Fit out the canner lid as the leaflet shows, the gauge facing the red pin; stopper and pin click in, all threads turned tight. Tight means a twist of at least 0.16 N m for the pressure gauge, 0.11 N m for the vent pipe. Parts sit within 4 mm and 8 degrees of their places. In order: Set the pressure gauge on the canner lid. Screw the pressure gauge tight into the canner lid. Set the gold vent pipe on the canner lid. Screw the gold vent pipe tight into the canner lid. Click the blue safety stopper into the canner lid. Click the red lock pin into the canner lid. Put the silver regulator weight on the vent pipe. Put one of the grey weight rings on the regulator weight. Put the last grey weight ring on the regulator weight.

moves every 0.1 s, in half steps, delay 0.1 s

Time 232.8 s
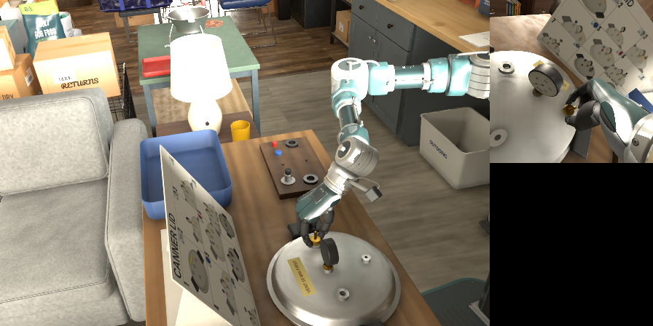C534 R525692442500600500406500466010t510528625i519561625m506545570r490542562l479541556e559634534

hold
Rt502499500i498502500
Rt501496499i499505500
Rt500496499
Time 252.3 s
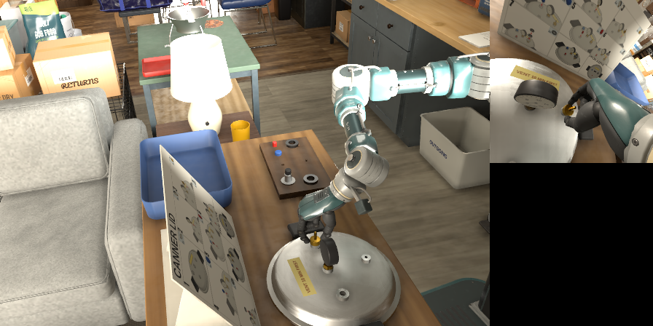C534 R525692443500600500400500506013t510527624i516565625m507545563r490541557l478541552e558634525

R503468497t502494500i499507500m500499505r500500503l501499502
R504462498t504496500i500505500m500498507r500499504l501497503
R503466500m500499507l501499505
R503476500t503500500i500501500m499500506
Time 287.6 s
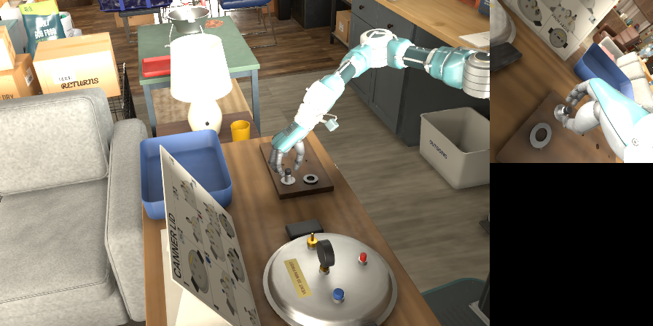C534 R515692514500600500406500466027t515524624i524566625m506566625r490540566l478539560e590633587

Rt500504500i500495500m500495500
Ri500495500m500495500
Rt500504500i500495500m500495500
Rt500504500i500495500m500495500
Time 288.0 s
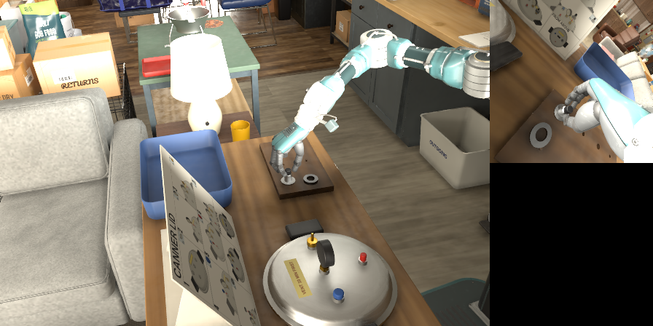C534 R515692514500600500406500466017t515528624i524560625m506560625r490540566l478539560e590633587

Rt500504500i500495500m500494500
Rt500499500i500494500m500499500
Rt500504499i499498499m500498499
Rt501510497i499497498m499496497r500500498l501500498
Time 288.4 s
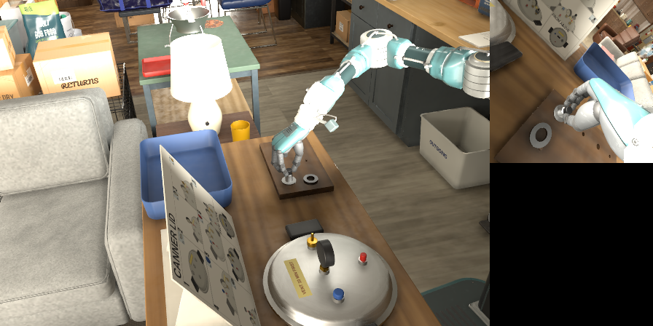C534 R515692514500600500406500466012t515529625i524555626m507556626r490540566l478539560e590633587

Rt501515496i499497498m499495497r500500497
R503490497t501511497r500500497l501500497
R503472497i499495498r500500497
R504446487t501509498m500495498r500500497l501500497
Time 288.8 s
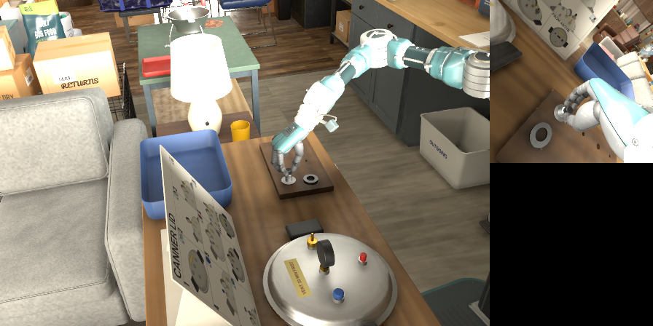C534 R515692514500600500406500466010t515531624i524556625m506556625r490540563l479539557e590633587

R505422470r500500497e485480489
R508416443e471478479
R511424416t501512497i498494498r500501497l500500498e454480459
R512446397t501513496i498493498m500494497l500500498e443488446
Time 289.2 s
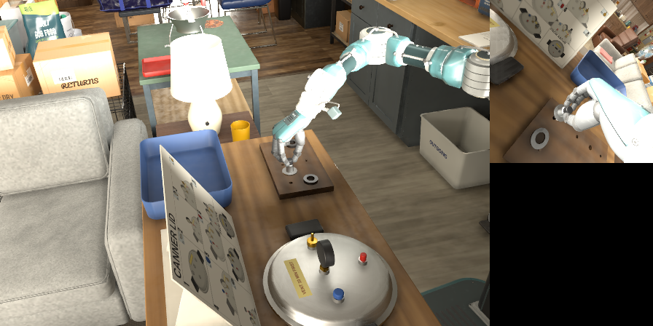C534 R516677507500600500406500466010t515531624i524556625m506556625r490540560l480539554e584629583

R512462387t501514496r500501497l500501498e437488433
R514478383e436492424
R515488382r499501498l500501499e440490420
R513496380l500501499
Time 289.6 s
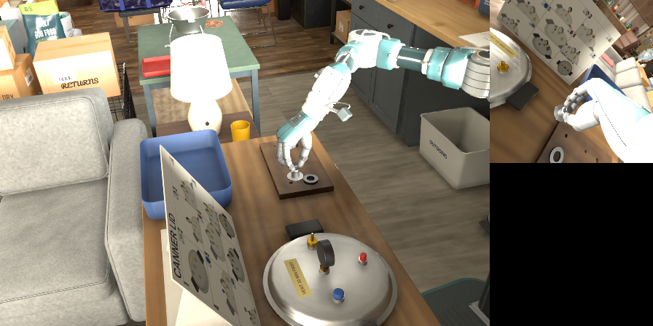C534 R518671487500600500406500466009t515532624i524556626m506556625r490541557l479540552e575627572

R512498382
R513498380
R515500382
R514504389e468498407
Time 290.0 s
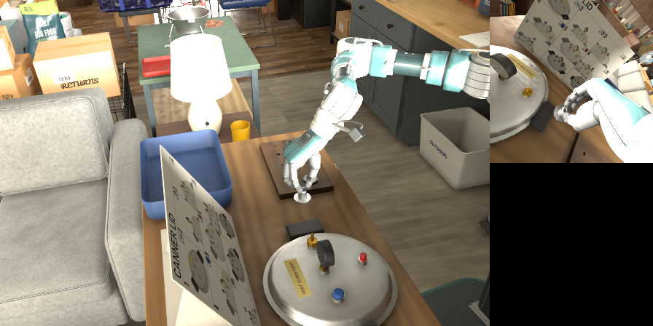C534 R520670464500600500406501466009t515532624i524556626m506556625r490542556l478541551e564626553

R512508403e475498411
R509512427e485502436
R507516453
R504514477
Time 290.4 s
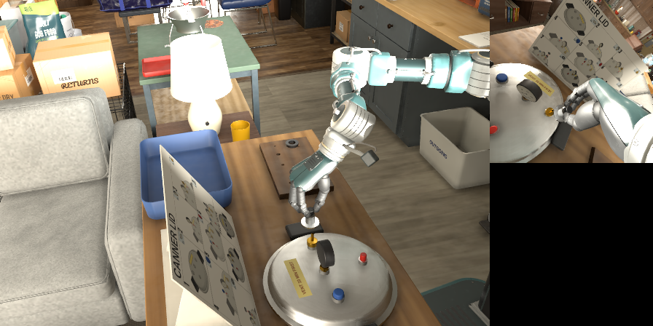C534 R522672443500600501406501466009t515532624i524556626m506556625r490542556l478541551e559627534

hold
hold
hold
hold
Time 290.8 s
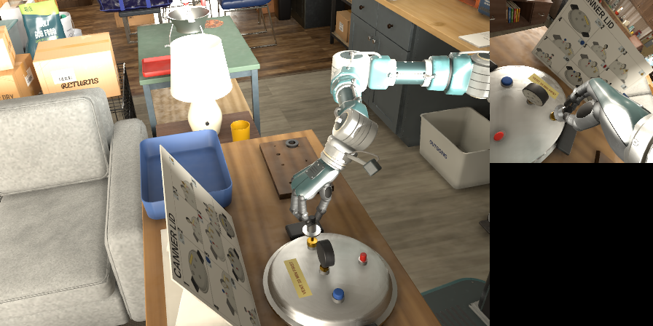C534 R523674441500600500406500466009t515532624i524556626m506556625r490542556l478541551e559627533

hold
R504502498
R506508500
R506510500
R504510501
R503510500
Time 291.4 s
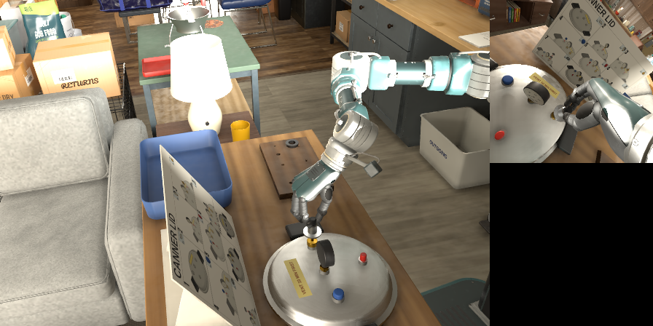C534 R523676441500600500406500466009t515532624i524556626m506556625r490542556l478541551e559628533

R503512500
R503512497
R503512497
R503510497
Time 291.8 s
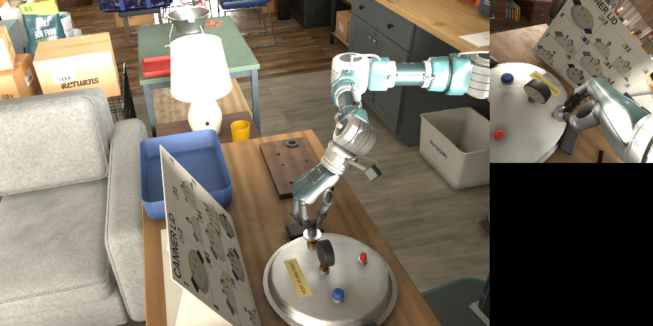C534 R523678441500600500406500466009t515532624i524556626m506556625r490542556l478541551e559629533

R503510500
R503508500
R503508500
R501504499
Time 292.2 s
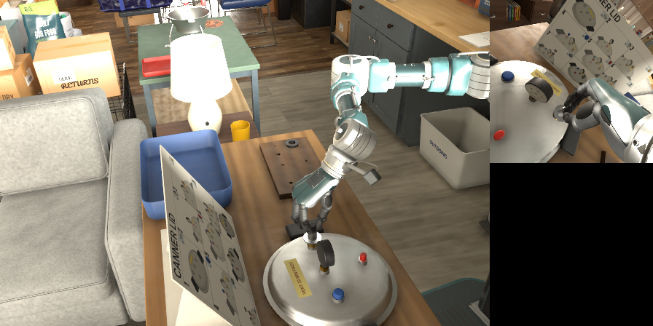C534 R523680441500600500406500466009t515532624i524556626m506556625r490542556l478541551e559631533

hold
Rt500513496i498492497m500495498r500501500l500501500
hold
hold
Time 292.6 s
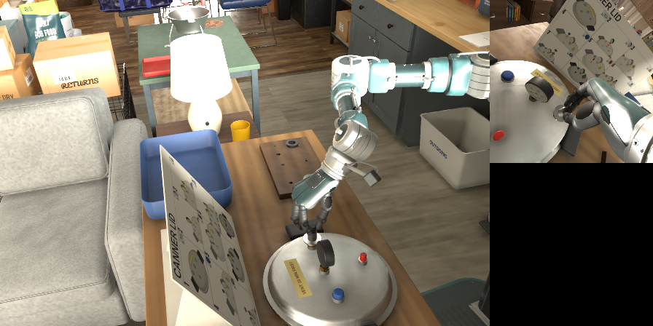C534 R523681441500600500406500466009t515532624i524556626m506556625r490542556l478541551e559631533

Rt500506499i500496499m500497499
R503498500t501500500i501500500m499500500r500499500l500499500
Rt500499500i500501500m500501500
Rt500499500i499502500m500502500
